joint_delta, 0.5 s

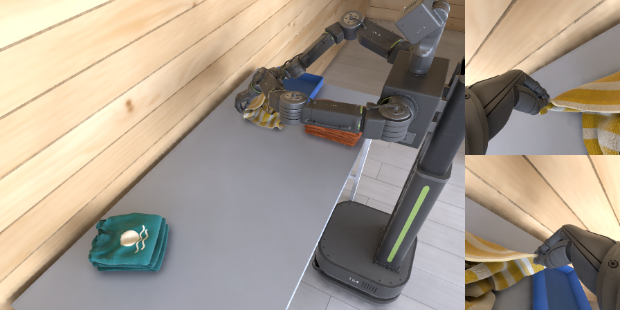R joints 105 26 -125 93 41 -65 108, 656 -153 112, 30 -10 -95, 90 -30 31, 0, tips 13 31 106, 18 42 106, 3 41 106, -11 38 102, -23 40 92. L joints 87 12 -97 63 54 -72 79, 679 59 92, 0 0 -100, -94 -33 0, 0, tips 11 -39 102, 18 -47 106, 3 -49 106, -11 -40 103, -24 -41 92. Torso joints 668. Base. Camera 61 1148 981, 39 -62 -68, -87 -50 -5

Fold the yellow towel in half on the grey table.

R515510505515511509477500t504537480i496480490m502489494r500500500l500500500 L513524501542495497495500t505478487i499520491m501511495r500501500l500500500 B500500500
